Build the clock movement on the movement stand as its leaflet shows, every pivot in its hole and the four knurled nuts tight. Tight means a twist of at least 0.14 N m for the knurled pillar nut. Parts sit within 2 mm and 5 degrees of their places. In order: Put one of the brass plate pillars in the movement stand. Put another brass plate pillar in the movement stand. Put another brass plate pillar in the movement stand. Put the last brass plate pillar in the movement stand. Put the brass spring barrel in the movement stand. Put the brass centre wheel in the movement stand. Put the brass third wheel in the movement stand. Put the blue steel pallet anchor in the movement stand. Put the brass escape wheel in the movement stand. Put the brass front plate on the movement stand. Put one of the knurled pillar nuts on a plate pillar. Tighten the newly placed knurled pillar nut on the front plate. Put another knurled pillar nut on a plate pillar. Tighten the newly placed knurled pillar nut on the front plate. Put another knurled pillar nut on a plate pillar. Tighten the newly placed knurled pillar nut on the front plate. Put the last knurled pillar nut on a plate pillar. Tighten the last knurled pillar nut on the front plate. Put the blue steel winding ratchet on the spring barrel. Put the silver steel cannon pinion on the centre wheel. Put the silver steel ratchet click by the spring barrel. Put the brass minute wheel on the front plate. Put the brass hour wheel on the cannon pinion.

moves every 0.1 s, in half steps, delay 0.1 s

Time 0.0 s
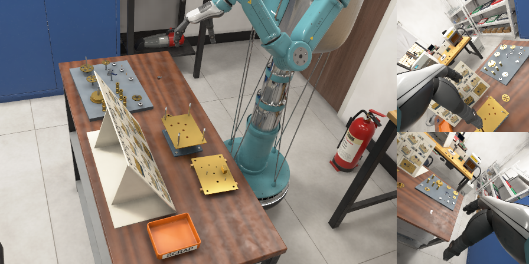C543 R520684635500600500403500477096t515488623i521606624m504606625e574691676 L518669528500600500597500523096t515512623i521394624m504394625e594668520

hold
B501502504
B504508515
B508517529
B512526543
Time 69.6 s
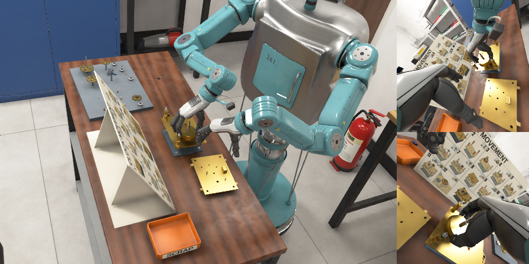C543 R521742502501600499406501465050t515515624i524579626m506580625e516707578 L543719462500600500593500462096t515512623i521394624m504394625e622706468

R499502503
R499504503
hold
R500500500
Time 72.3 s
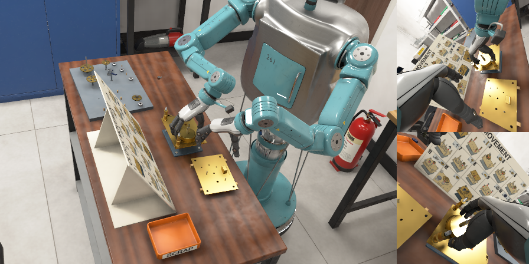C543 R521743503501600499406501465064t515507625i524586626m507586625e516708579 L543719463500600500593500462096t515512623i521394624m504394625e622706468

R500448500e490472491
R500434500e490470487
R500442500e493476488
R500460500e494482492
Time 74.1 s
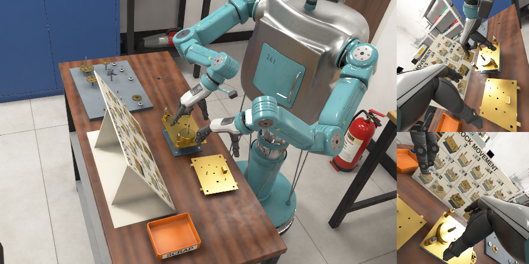C543 R521730503501600499406501465072t515487623i516606624m506543575e514701576 L543719463500600500593500462096t515512623i521394624m504394625e622706468

R484494513t500512502i499489502
R466494529t500513501i500488501
R444498549498500501500t500509500i500489498
R427504564i500490492
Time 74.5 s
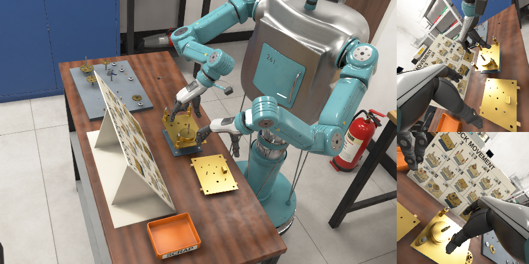C543 R512729510501600498406500465048t515504627i515590624m506543575e510701583 L543719462500600500593500462096t515512623i521394624m504394625e622706468

R421506571i500488484e464494591
R419504570501498502500t500499497i501489485e466488592
R419506570t500504493i501490490e474488590
R419506572t501510486i502490497e481488590
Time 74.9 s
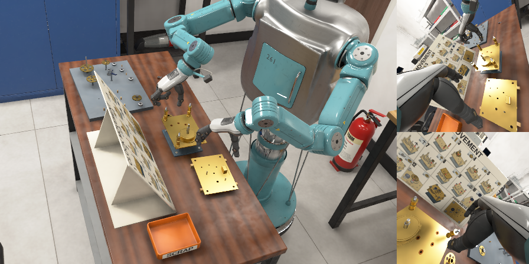C543 R497730523500600499407500464040t515505623i516576608m506543575e503700603 L543719463500600500593500462096t515512623i521394624m504394625e622706468

R417504573501500502500t500511484i501490500
R419506572t500510488i501489500
R419506570499498503500t501509494i501495500
R419506570t501509498i500496500
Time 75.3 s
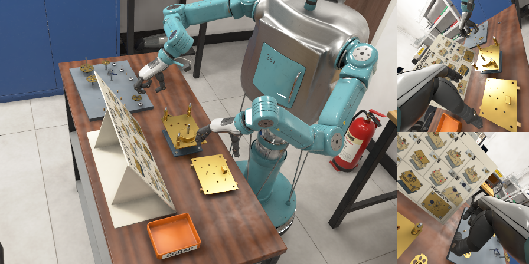C543 R479731538499600499407499463020t516519607i518565608m506543574e501697621 L543719462500600500593500462096t515512623i521394624m504394625e622706468

R419504570t501511499
R419506572i500498500
R419504572501500502500t500499500i500498499e506472558
R419504572t500498499i501496498m500500498e507470553
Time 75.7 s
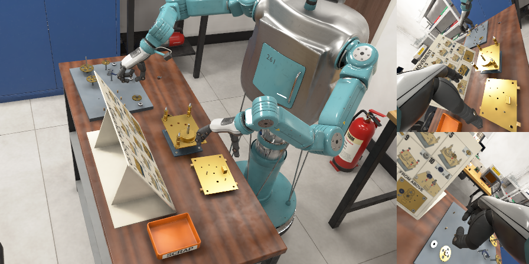C543 R462733553498600499407498463010t517528606i518563608m506543574e502692635 L543719463500600500593500462096t515512623i521394624m504394625e622706468

R419504570499498503500t501501500i500499499m500501500
R419506570
R419506572t501504501m500500501
R419506572499500503500t500500499i500499500
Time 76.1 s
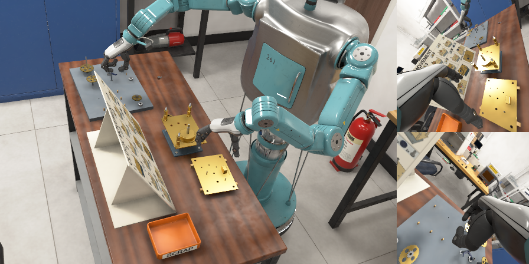C543 R442734570498600498408497462008t518530607i518562607m506544574e504688643 L543719463500600500593500462096t515512623i521394624m504394625e622706468

R419506572t500502499i501497499m500500498
R419504570501498502500t500501500i500499500m501500500
R419504570t500503499i500498499m500500499
R422506569499500503500t500500501i500502501m500500501
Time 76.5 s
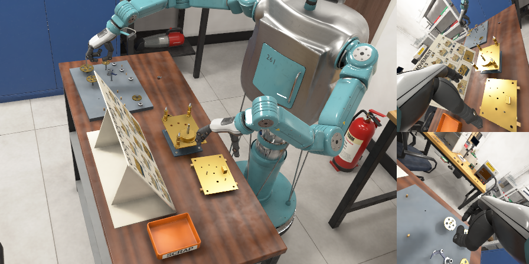C543 R427735583497600498408497461006t518531606i518561607m507543573e504687644 L543719463500600500593500462096t515512623i521394624m504394625e622706468

R423508566i500502501
R438512554t500499501m500500501
R461518536501498502500
R480514519
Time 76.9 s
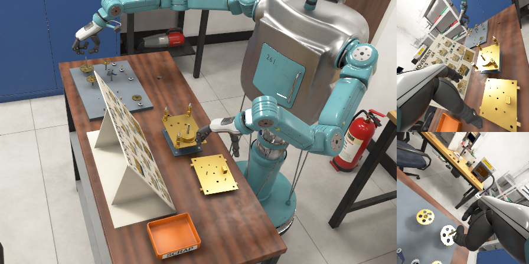C543 R413738595496600497408495460007t518531607i518563608m506543574e502688638 L543719462500600500593500462096t515512623i521394624m504394625e622706468

R492508507
R498502501
hold
hold
R504508500
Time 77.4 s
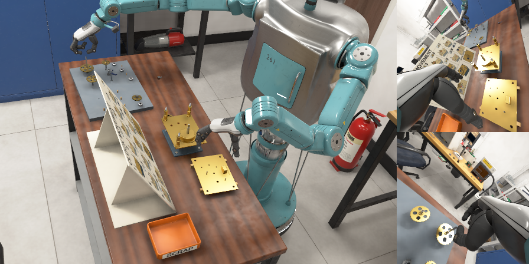C543 R413738595496600498408495460007t518531607i518563608m506543574e502688637 L543719462500600500593500462096t515512623i521394624m504394625e622706468

R506516500
R504524500
R500528500
R499528498
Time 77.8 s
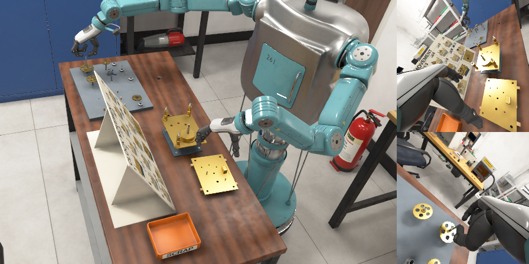C543 R413743596496600498408495460007t518531607i518563608m506543574e502690637 L543719463500600500593500462096t515512623i521394624m504394625e622706468

R499522498
hold
hold
hold
